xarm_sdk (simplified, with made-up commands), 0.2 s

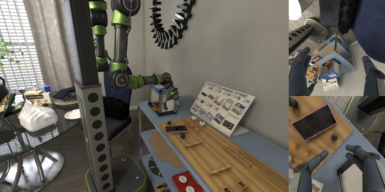R 381 -275 125, -4 6 -100, -52 85 7, 43, tips 0 -31 146, 12 30 147, -12 29 147. L 242 562 392, 16 -29 -94, 88 48 0, 126, tips 0 75 145, 12 -74 147, -12 -74 147. Base. Camera -306 -955 582, 52 78 -34, 83 -56 -2
right.set_servo_cartesian([380.9, -274.7, 125.3, 175.9, -0.1, -148.7])
right.set_gripper_position(291)
right.move_thumb(0.0, -30.8, 145.8)
right.move_index(11.5, 30.0, 146.9)
right.move_middle(-11.5, 29.1, 146.6)
left.set_servo_cartesian([241.7, 562.4, 392.1, -180.0, 19.5, 118.9])
left.set_gripper_position(850)
left.move_thumb(0.0, 75.2, 145.4)
left.move_index(11.5, -74.1, 146.5)
left.move_middle(-11.5, -74.1, 146.5)
base.move(0.0, 0.0, 0.0)

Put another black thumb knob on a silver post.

right.set_servo_cartesian([364.0, -289.2, 82.1, 176.1, 0.2, -149.7])
right.set_gripper_position(290)
right.move_thumb(0.0, -30.7, 145.9)
right.move_index(11.5, 29.9, 147.0)
right.move_middle(-11.5, 29.4, 146.1)
left.set_servo_cartesian([241.8, 562.4, 392.0, -180.0, 19.5, 118.9])
